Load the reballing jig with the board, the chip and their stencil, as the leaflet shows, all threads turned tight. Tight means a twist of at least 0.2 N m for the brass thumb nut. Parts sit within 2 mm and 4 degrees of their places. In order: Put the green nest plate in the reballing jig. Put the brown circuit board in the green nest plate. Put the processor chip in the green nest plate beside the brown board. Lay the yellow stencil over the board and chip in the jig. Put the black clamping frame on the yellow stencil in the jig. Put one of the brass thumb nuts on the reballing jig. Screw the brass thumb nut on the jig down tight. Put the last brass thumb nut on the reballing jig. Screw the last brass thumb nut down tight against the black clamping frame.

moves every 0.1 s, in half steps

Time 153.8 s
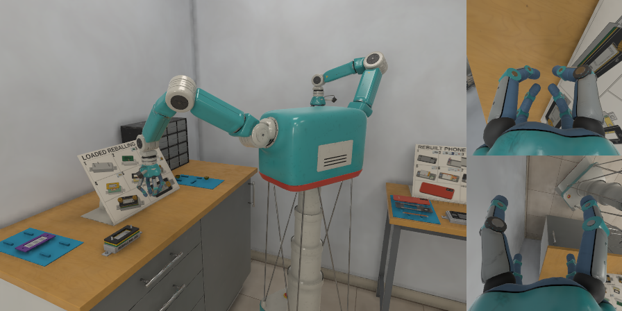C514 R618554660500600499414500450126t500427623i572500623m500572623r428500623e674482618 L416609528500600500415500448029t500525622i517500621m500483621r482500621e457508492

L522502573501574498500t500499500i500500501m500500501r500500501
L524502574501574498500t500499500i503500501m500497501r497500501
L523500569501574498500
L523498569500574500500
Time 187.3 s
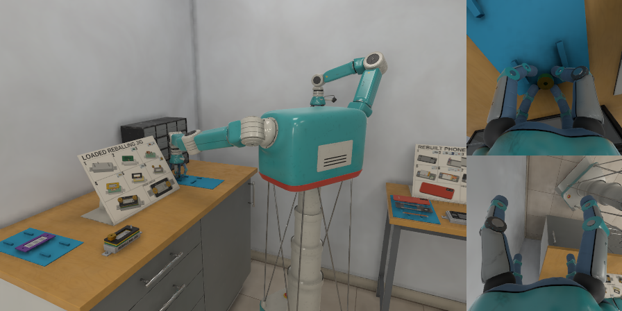C514 R618554660500600499414500450126t500427623i572500623m500572623r428500623e674482618 L422626630500600500499500400034t500524623i523500623m500477623r476500623e456565566

hold
Lt500493500i491500500m500509500r508500500
Lt500489500i488500500m500511500r512500500
Lt500489501i492500500m500506500
Lt500501500m500501499r499500499
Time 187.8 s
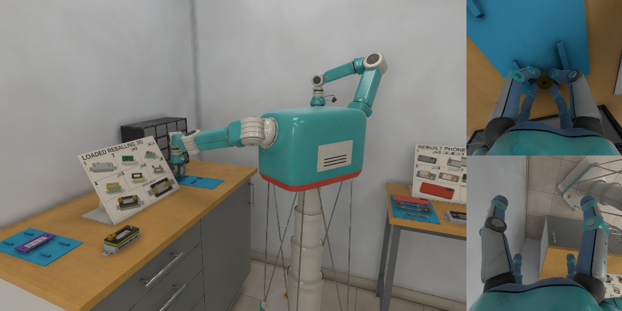C514 R618554660500600499414500450126t500427623i572500623m500572623r428500623e674482618 L422625630500600501499501400022t500517624i517500625m500482625r482500625e456564566

Lt500496497i491500495m500510495r509500495
Lt500490494i484500491m500518491r517500491
Lt500486492i479500488m500522488r522500488
Li480500489m500520489
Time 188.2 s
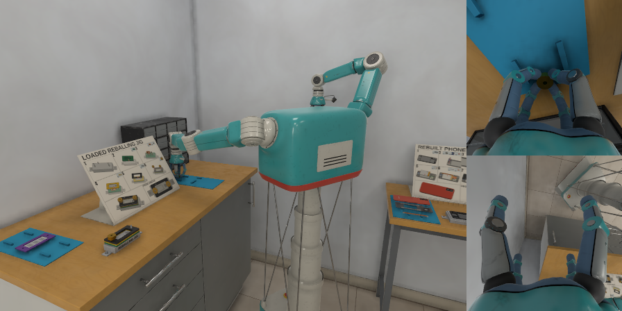C514 R618554660500600499414500450126t500427623i572500623m500572623r428500623e674482618 L422626630500600500499500400020t500517623i516500623m500484623r482500623e456565566

hold
hold
L500494500r520500489
L500488500
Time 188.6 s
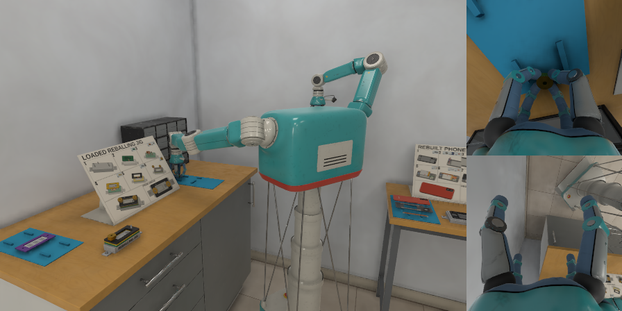C514 R618554660500600499414500450126t500427623i572500623m500572623r428500623e674482618 L422625630500600500499500400020t500517622i516500623m500484623r483500623e456564566

L501480498
L501472498
L501468498
L502466499
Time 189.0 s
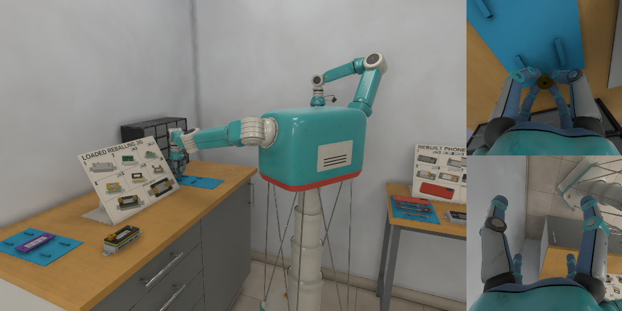C514 R618554660500600499414500450126t500427623i572500623m500572623r428500623e674482618 L422620630500600500499500400020t500517622i516500623m500484623r483500623e454562565

L502472499
hold
hold
hold
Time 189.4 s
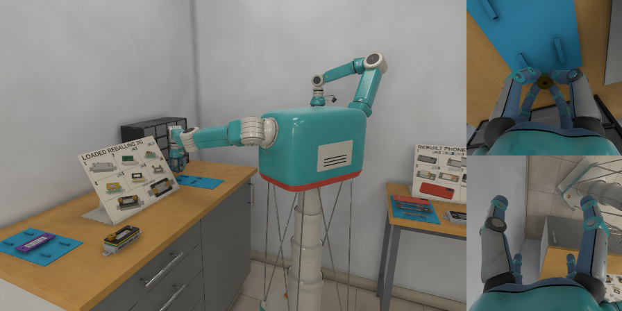C514 R618554660500600499414500450126t500427623i572500623m500572623r428500623e674482618 L422618630500600501499501400020t500517622i516500623m500484623r483500623e454561565

L501474498
L501448498500502500500
L502418494500508500500
L506400485498514499500
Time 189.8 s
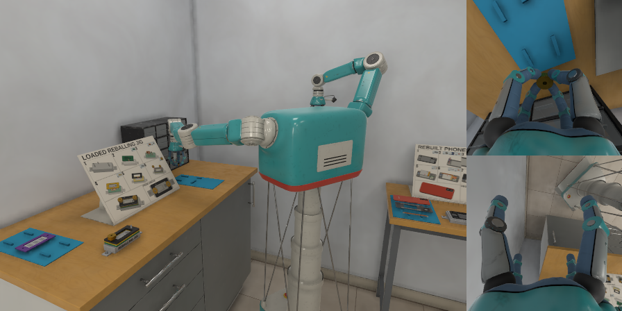C514 R618554660500600499414500450126t500427623i572500623m500572623r428500623e674482618 L422605630500600500495500400020t500517622i516500623m500484623r483500623e452557564

L515392465500518500500
L523402438500520500500
L530446407500522500500
L534496387498522499500
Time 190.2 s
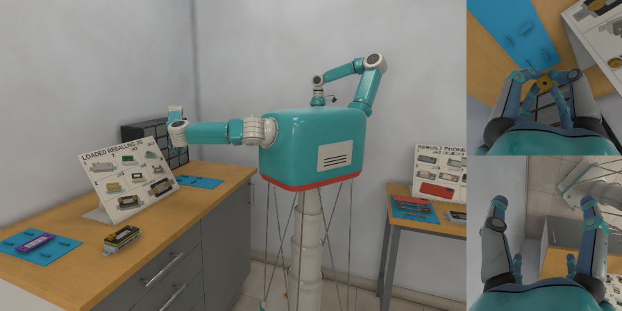C514 R618554660500600499414500450126t500427623i572500623m500572623r428500623e674482618 L427590615499600500480500402020t500517622i516500623m500484623r483500623e444551548

L535526377498522499500
L531538376501522498500
L526538376501522498500e495502371
L523532373499520498500
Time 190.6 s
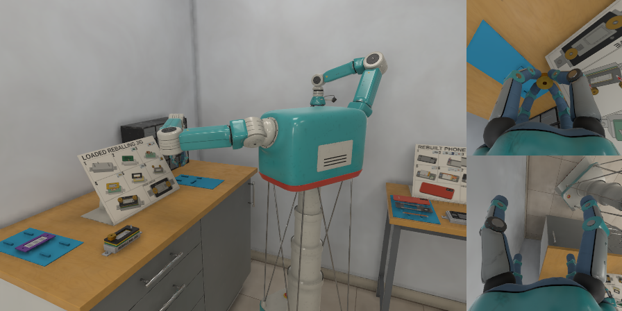C514 R618554660500600499414500450126t500427623i572500623m500572623r428500623e674482618 L433598588499600500465500407020t500517622i516500623m500484623r483500623e440553519

L515524373499514498500
L509518371
L501512369
L495508371
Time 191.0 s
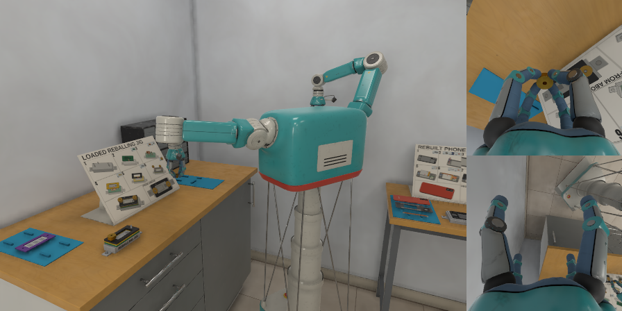C514 R618554660500600499414500450126t500427623i572500623m500572623r428500623e674482618 L434602564500600500461500408020t500517622i516500623m500484623r483500623e446537493

L487502375
L482496378e576342491
L473490375
L464488375
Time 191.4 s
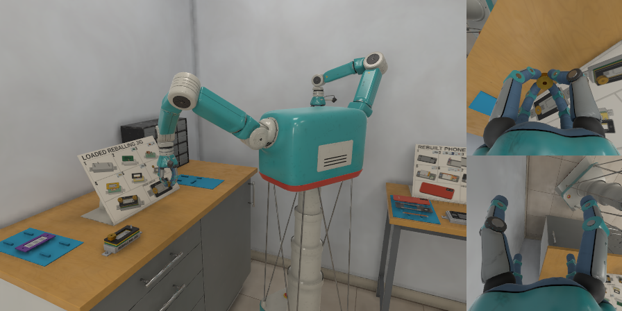C514 R618554660500600499414500450126t500427623i572500623m500572623r428500623e674482618 L431603538501600500461500408020t500517622i516500623m500484623r483500623e461506488

L459486371
L459486373
L458490375
L455494378
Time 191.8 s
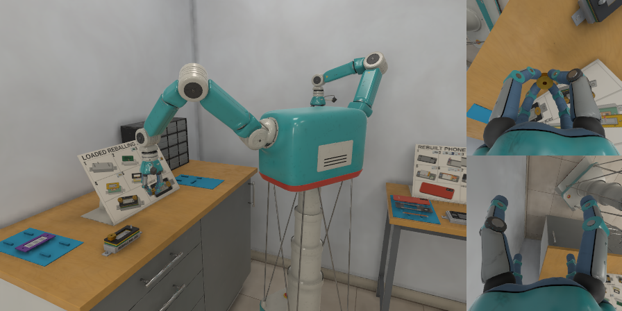C514 R618554660500600499414500450126t500427623i572500623m500572623r428500623e674482618 L420601508500600500461500408020t500517622i516500623m500484623r483500623e469498485

L452500379m499520489
L452510381m499520489
L459528400m499520489
L466542423m499519489
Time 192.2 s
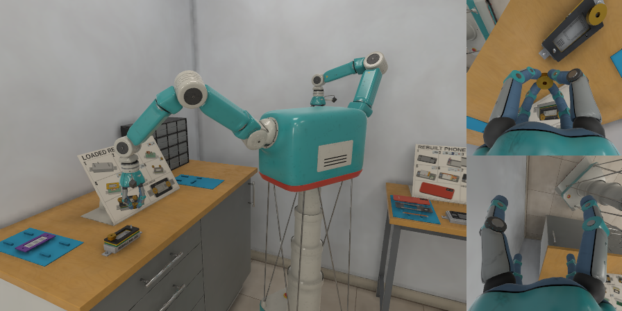C514 R618554660500600499414500450126t500427623i572500623m500572623r428500623e674482618 L411605485500600500461500408020t500517622i516500623m500484623r483500623e467504481

L480544454m499519489
L490538478m499519489
L498522493m499519490
Lm499519490r520501490
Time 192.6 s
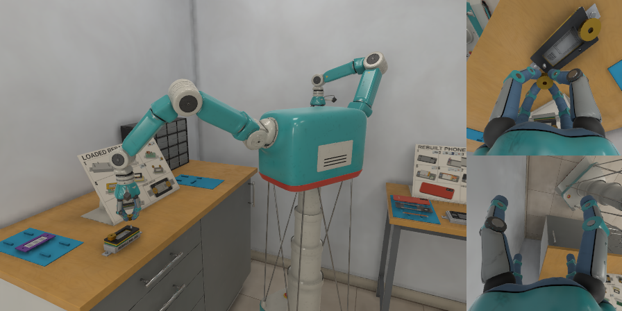C514 R618554660500600499414500450126t500427623i572500623m500572623r428500623e674482618 L408612480500600500461500408020t500517622i516500623m500484623r483500623e463510480

Lm499519490r520501490
Lm499519490r520501490
Li480501488m498519489r520501489
L504500495i480501488m498519489r520501489
L505504489i480501489m498519490
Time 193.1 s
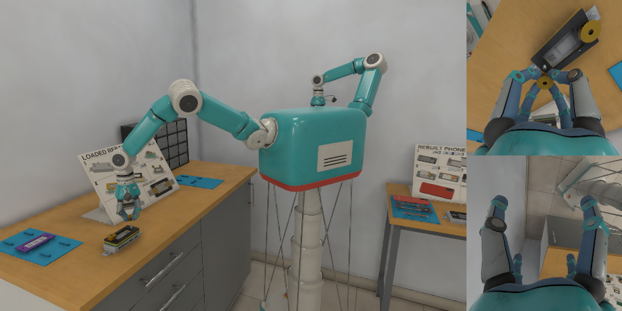C514 R618554660500600499414500450126t500427623i572500623m500572623r428500623e674482618 L409612479500600500461500408020t500517622i515500623m500484623r483500623e463510480

L506508487i481501489m498519490r520501489
L505510489i481501489m498519490r520501489
L504508495i481501489m498519490r520501489
L501504498i481501489m498519490r520501489
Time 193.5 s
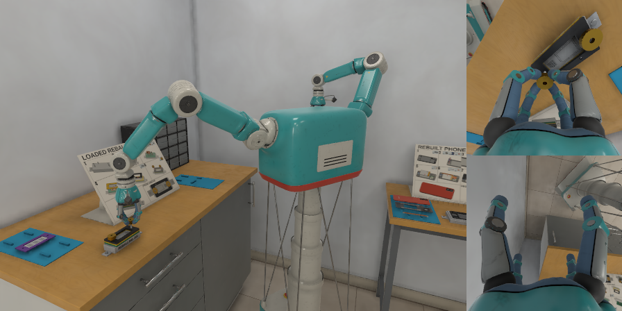C514 R618554660500600499414500450126t500427623i572500623m500572623r428500623e674482618 L410614478500600500461500408020t500517622i515500623m500484623r483500623e463510480

Li481501489m498519490r520501489
Li481501489m498519490r520501489
Li481501489m498519490r520501489
Li481501489m498519490r520501489
Li480500489m500520489
L502500501
L502502501
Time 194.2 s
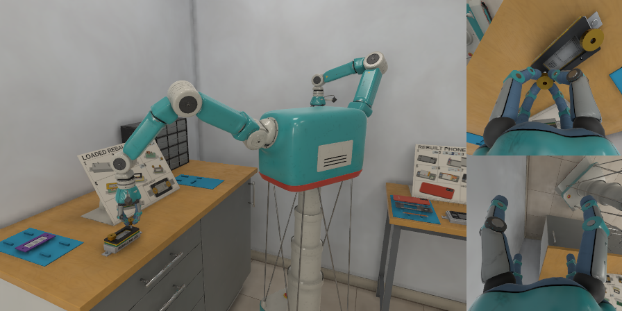C514 R618554660500600499414500450126t500427623i572500623m500572623r428500623e674482618 L410615478500600500461500408020t500517622i515500623m500484623r483500623e462511480

L500502500
L501502498
L501502498
L500502500
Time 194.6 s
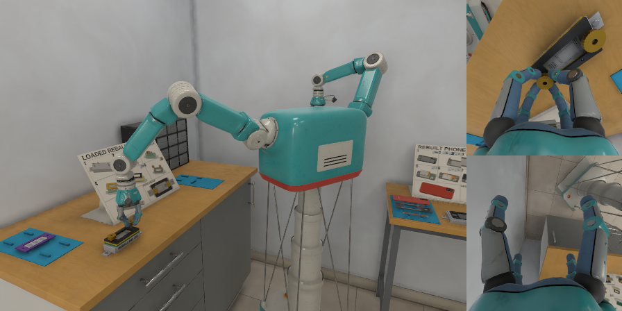C514 R618554660500600499414500450126t500427623i572500623m500572623r428500623e674482618 L410616478500600500461500408020t500517622i515500623m500484623r483500623e462511480

L500502500502508501500
L500502500502518501500
L500500500500530500500
L501500498500542500500
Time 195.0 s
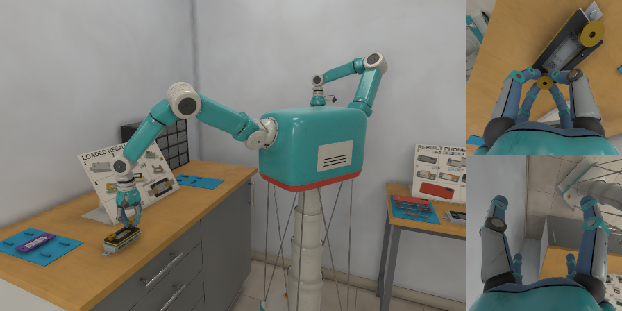C514 R618554660500600499414500450126t500427623i572500623m500572623r428500623e674482618 L410617478500600500446500416020t500517622i515500623m500484623r483500623e462512480

L501500498500552500500
L501500498500562500500
L501502498500570500500
L501502498500578500500
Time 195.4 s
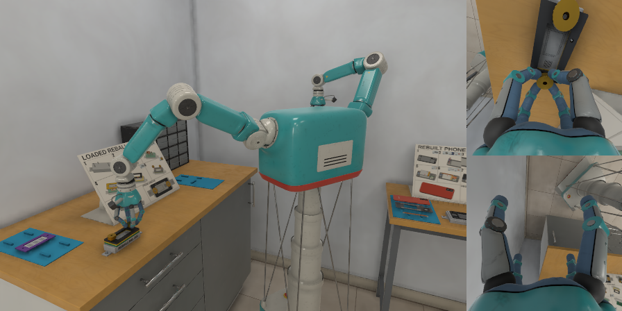C514 R618554660500600499414500450126t500427623i572500623m500572623r428500623e674482618 L410618478500600500413500450020t500517622i515500623m500484623r482500623e462513479

L501502498498576499500
L501502498498568499500
L502502501500542500500
L502502501500516500500
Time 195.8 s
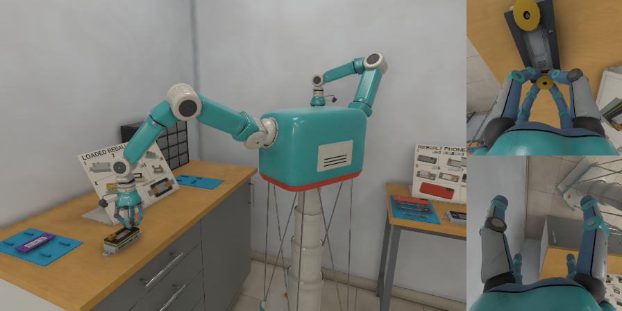C514 R618554660500600499414500450126t500427623i572500623m500572623r428500623e674482618 L409618478499600500401499488020t500517622i515500623m500484623r483500623e462513479

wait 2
L500498500t500493497i489500495m500512495r512500495
L500500500t500499500i499500500m500501500r501500500
Lt500501500i501500500m500499500r499500500
Lt500503500i502500500m500498500r498500500
Lt500503499i503500499m500497499r497500499
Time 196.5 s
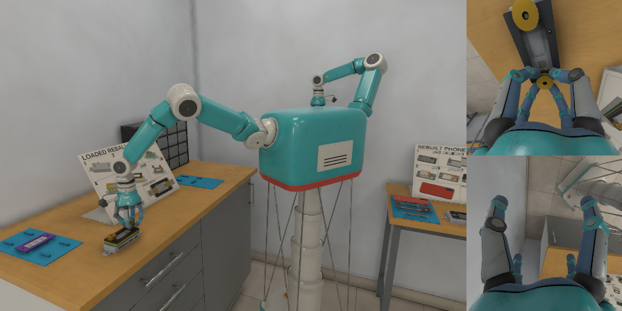C514 R618554660500600499414500450126t500427623i572500623m500572623r428500623e674482618 L409618478500600500401500489025t500520623i518500624m500482624r480500623e462513479

Lt500505500i506500500m500494500r495500500
L502498499t500503500i506500500m500495500r496500500
Li504500500
hold
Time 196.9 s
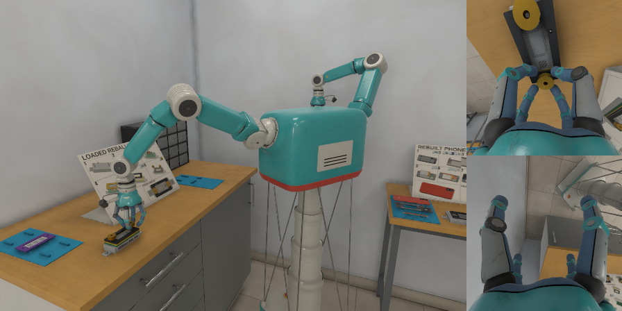C514 R618554660500600499414500450126t500427623i572500623m500572623r428500623e674482618 L410618478500600500401500488033t500523623i523500623m500477623r476500623e462513479

hold
L498492499501498498500
L498486499501492498500
L499480502500480500500t500496501i495500500m500505500r505500500
L503478503500462500500
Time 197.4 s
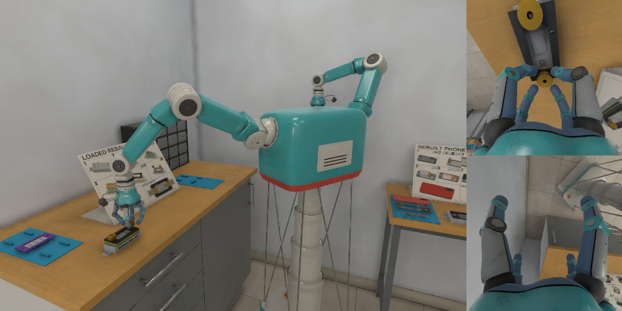C514 R618554660500600499414500450126t500427623i572500623m500572623r428500623e674482618 L409616478500600500402500481032t500522623i523500623m500477623r477500623e463512479

L507480504500442500500t500495500i495500500m500506500r506500500
L512486510500426500500t500494500i495500500m500506500r506500500
L514494517500418500500t500494500i495500500m500506500r506500500
L512498524500416500500t500495500i495500500m500506500r506500500
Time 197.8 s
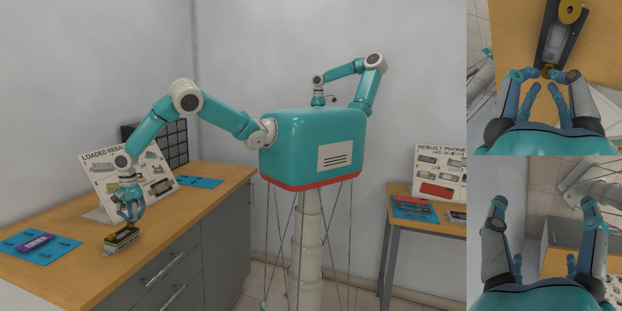C514 R618554660500600499414500450126t500427623i572500623m500572623r428500623e674482618 L411613479501600500418501442020t500516623i518500623m500483624r483500624e464509480

L508502528500424500500t500494500i494500500m500506500r506500500
L503506524500440500500t500495500i494500500m500506500r506500500
L501510517500460500500t500499499i498500499m500502499r502500499
L500512506500482500500t500494497i491500496m500510495r510500495
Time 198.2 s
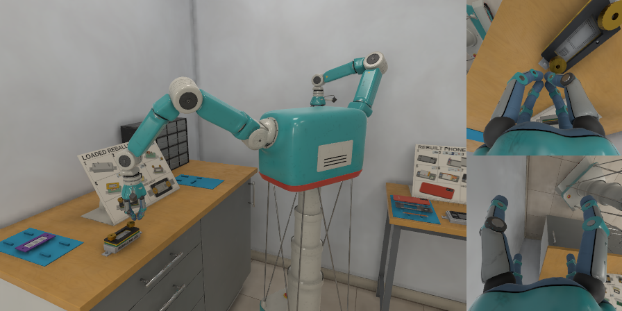C514 R618554660500600499414500450126t500427623i572500623m500572623r428500623e674482618 L413615485501600500459500409006t500510623i511500623m500490624r490500624e463508482

L498512499t500499500i498500500m500501500r502500500
L497510495i499500501m500500501r500500501
L502506486
L514502473
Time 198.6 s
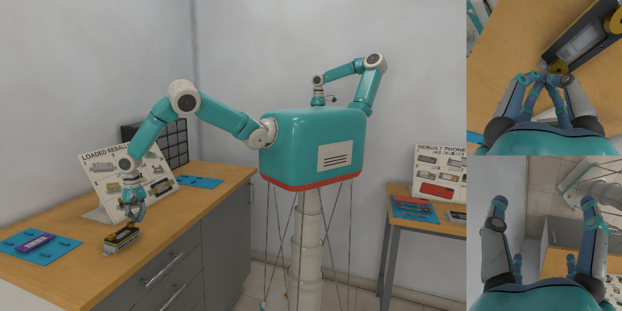C514 R618554660500600499414500450126t500427623i572500623m500572623r428500623e674482618 L412617484501600500461501408003t500507622i509500623m500491624r491500624e462510482

L521502458t500502501
L515500448t500504502
L500500452t500504502
L476498453t500501500
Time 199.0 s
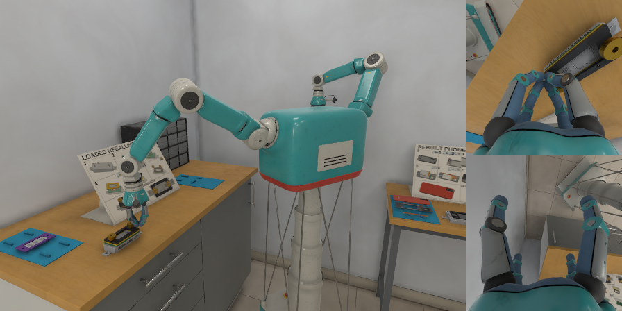C514 R618554661500600499414500450126t500427623i572500623m500572623r428500623e674482618 L416617478502600501460501408005t500509623i510500624m500491624r494500622e463509481

L458502467499498502500
L453504482t500499499r494500503
L458502502r494500503
L457500525r498500501
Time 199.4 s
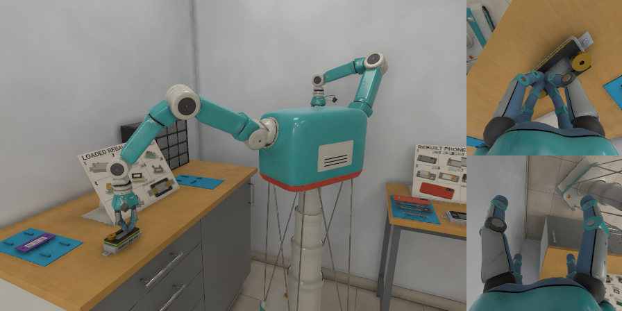C514 R619554660500600499414500450126t500427623i572500623m500572623r428500623e674482618 L408617471501600500461500408001t500510623i509500624m500495622r490500624e460514481

L467502542t500499500
L481504549m500493503r502500499
L501502546m500491504
L523504551m500497501
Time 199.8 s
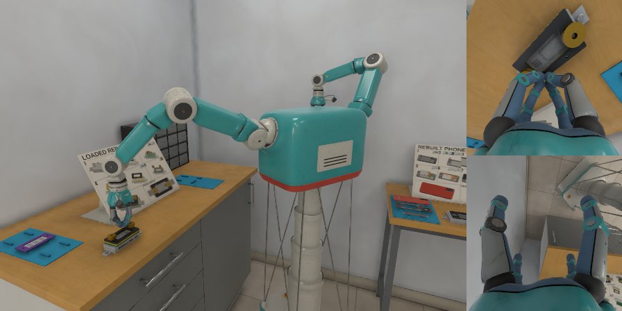C514 R618554660500600500414500450126t500427623i572500623m500572623r428500623e674482618 L403617478500600500461499408005t500509623i505500622m500491624r490500624e458515482

L543502538
L551504519i506500503m500502499e519478493
L545502497i505500502
L543502473i502500501
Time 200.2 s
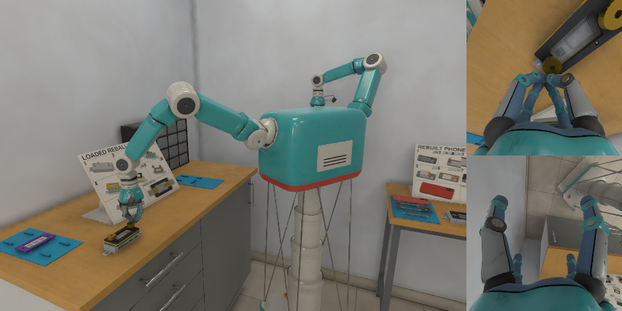C514 R618554660500600499414500450126t500427623i572500623m500572623r428500623e674483618 L411617484500600501461500408003t500507622i508500623m500490624r491500623e462511481

L534500456
L517500449t500504502
L497502455t500503502
L477500451t500501500
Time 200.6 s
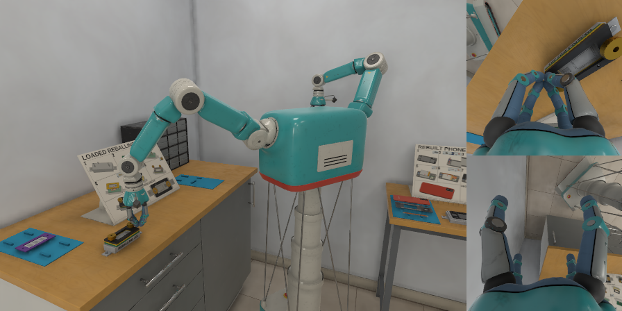C514 R618554661500600499414500450126t500427623i572500623m500572623r428500623e674483618 L416617477501600500461501408006t500509624i510500624m500490624r496500621e464509480

L460504465
L453504482t500499499r493500503
L456502501
L455498524r498500501
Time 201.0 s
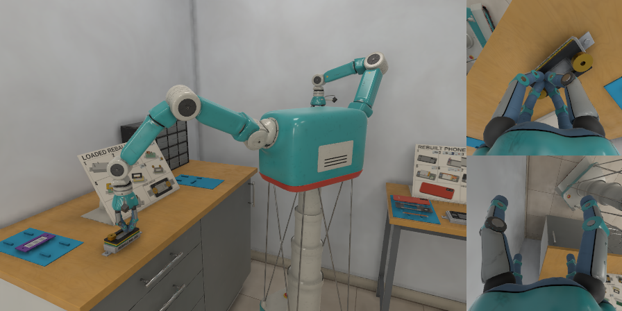C514 R619554660500600499414500450126t500427623i572500623m500572623r428500623e674483618 L408617471501600500461500408002t500510623i510500624m500495621r490500623e460514480

L467502542
L482504547m500494503
L494502540m500492504r502500499
L502502536i498500499m500497502
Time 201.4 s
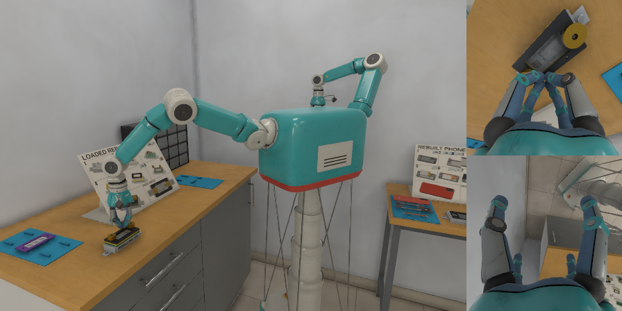C514 R618554660500600500414500450126t500427623i572500623m500572623r428500623e674483618 L402618478500600500461499408005t500509623i507500622m500491623r490500624e458516481

hold
hold
Li504500502m500502499
Li505500502
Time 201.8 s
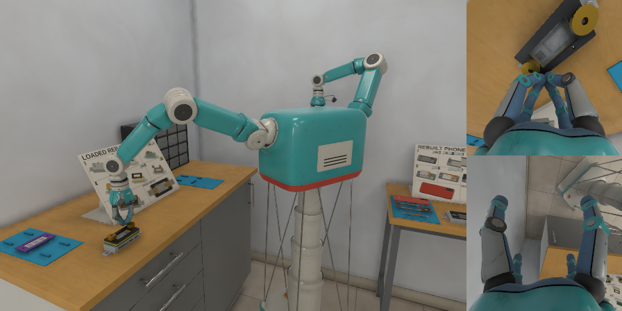C514 R618554660500600499414500450126t500427623i572500623m500572623r428500623e674483618 L403617480500600500461500408006t500509623i505500621m500490624r491500623e458516482

L517504507i506500503
L530504517
L545504518501498498500i508500504
L550504509i510500504
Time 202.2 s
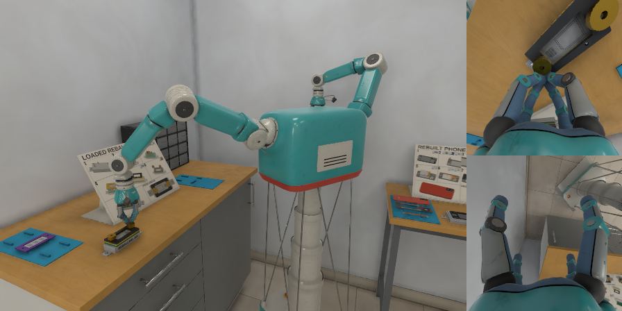C514 R618554660500600499414500450126t500427623i572500623m500572623r428500623e674483618 L406618483500600500461500408007t500510623i504500621m500490624r491500623e460513481

L547502489t500499500i506500502
L541500468498496499500i499500500
L526500462i497500499
L509500471t500505503
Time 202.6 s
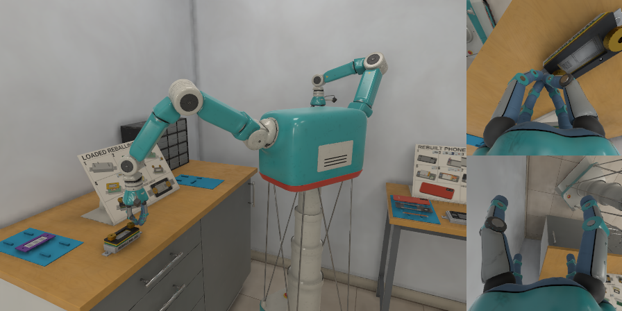C514 R618554660500600499414500450126t500427623i572500623m500572623r428500623e674483618 L415618480500600500463500407002t500507622i511500624m500491623r491500623e463510481

L502500480i498500499
L502500473t500501500
L503500470500498500500
L496500470
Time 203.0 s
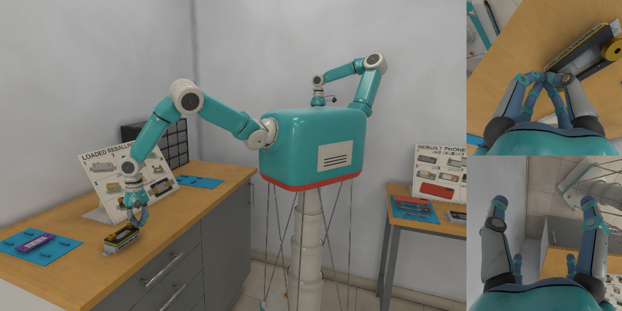C514 R618554661500600499414500450126t500427623i572500623m500572623r428500623e674483618 L416618478501600500463501407005t500509623i509500623m500491624r494500621e464509480

L483502472500498500500r497500502
L470502474500498500500t500499500r495500503
L458502479500498500500
L453502488500498500500r492500504
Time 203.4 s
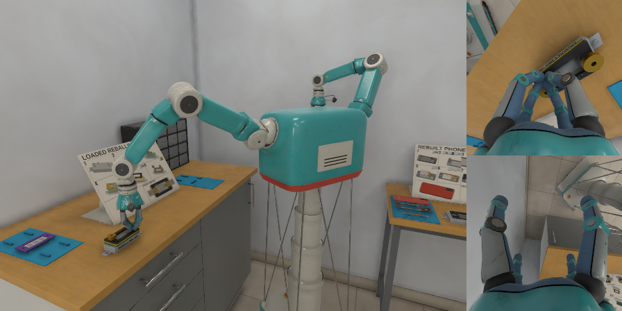C514 R618554660500600499414500450126t500427623i572500623m500572623r428500623e674483618 L412618472501600500464501407007t500510624i509500623m500490624r494500622e462512480

L456502508r495500502
L457502531499496502500r499500500
L473502534m500495503r502500499
L490502526m500492504
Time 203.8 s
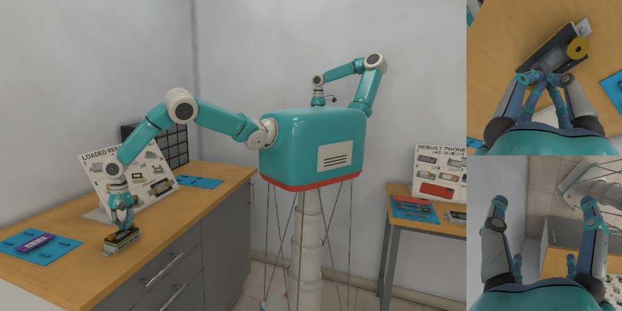C514 R618554660500600499414500450126t500427623i572500623m500572623r428500623e674483618 L404618475500600500466500406000t500509624i511500624m500497620r489500624e459516481

L499502518m500491504
L499502523i497500499
L498502529
L499502533502498499500i498500499m500499500
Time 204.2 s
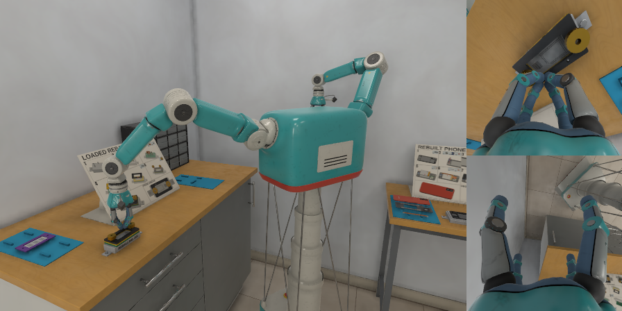C514 R618554660500600500414500450126t500427623i572500623m500572623r428500623e674483618 L403618476500600499466499406006t500509623i508500623m500489624r490500624e458517481

L508500528m500502499
L516502517i503500501
L517502511
L517504511i507500503
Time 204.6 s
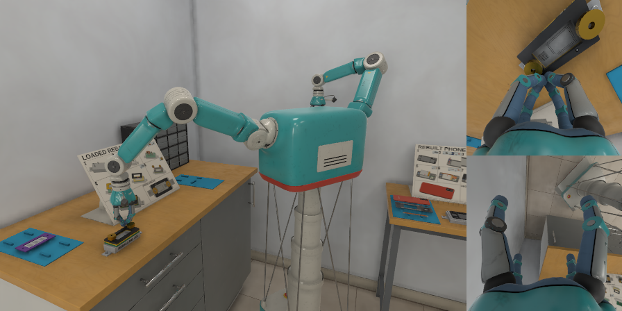C514 R618554660500600499414500450126t500427623i572500623m500572623r428500623e674483618 L404618481500600500467500406007t500510624i503500620m500489624r491500624e459516482

L518502510i509500504
L519502508501498498500i510500505
L527502506i510500505
L538502505i510500505e515484490
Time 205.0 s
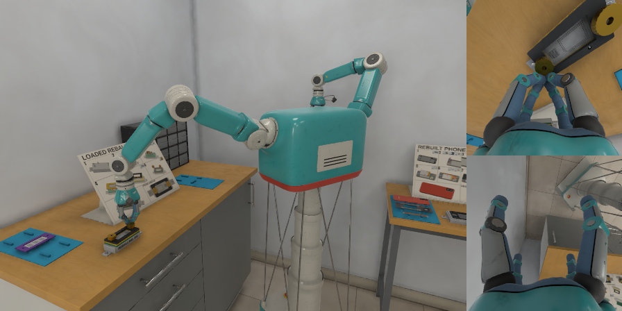C514 R618554660500600499414500450126t500427623i572500623m500572623r428500623e674483618 L407618483500600500468500405007t500510624i505500621m500489624r491500624e460514481

L547502491501498498500i506500503
L548502471i499500500m500501500
L530500463t500504502i496500499
L510500472500498500500t500505502i496500498
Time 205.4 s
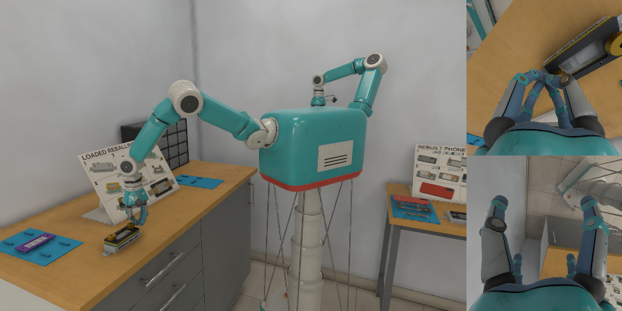C514 R618554660500600499414500450126t500427623i572500623m500572623r428500623e674482618 L415618481500600501468501405002t500507622i511500625m500491623r490500624e463510480

L504500480
L504500474498498499500
L505500470r502500499
L502500465t500499500r503500499
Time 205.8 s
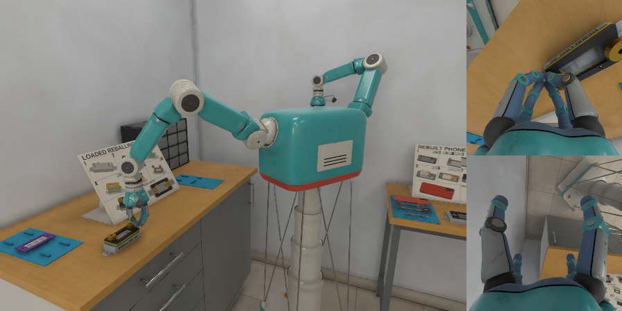C514 R618554661500600499414500450126t500427623i572500623m500572623r428500623e674482618 L416618479501600502469502405005t500509623i509500623m500491623r491500623e464510479

L496500499500500500500
hold
L495502503
Lr498500501
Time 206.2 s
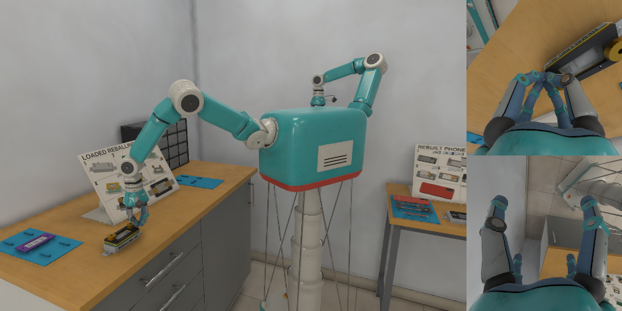C514 R618554660500600499414500450126t500427623i572500623m500572623r428500623e674482618 L416618480500600502468502405005t500509624i509500623m500490624r494500622e464510479

Lr497500501
L499498498
L502492499498500499500
L502484501498500501500t500506499i506500500m500494499r489500501
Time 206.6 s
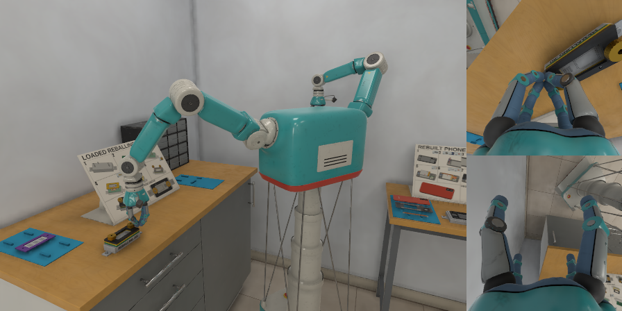C514 R618554660500600499414500450126t500427623i572500623m500572623r428500623e674482618 L416618480501600501469501405005t500509624i509500623m500490624r492500623e464509479

L498478499t500515500i515500500m500486500r479500501
L490480497i514500500r485500500
L481486492m500490500
L475494493r497500500
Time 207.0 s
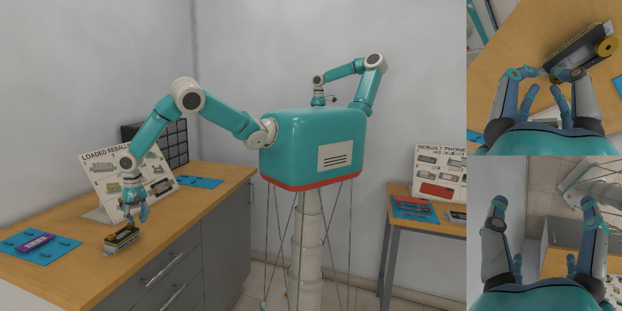C514 R618554660500600499414500450126t500427623i572500623m500572623r428500623e674482618 L414614479500600500469500405031t500523623i522500623m500478623r476500623e465508479

L475498493
L479500494r501500500
L487502494
L493500496
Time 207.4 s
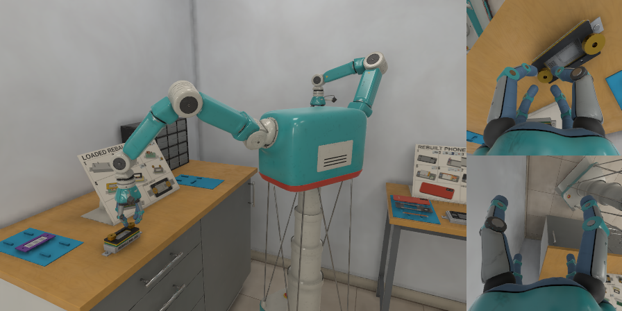C514 R618554660500600499414500450126t500427623i572500623m500572623r428500623e674482618 L409614478500600500469500405034t500524624i524500623m500476623r476500623e463511480

L496500499
hold
hold
hold
L502500501500502500500
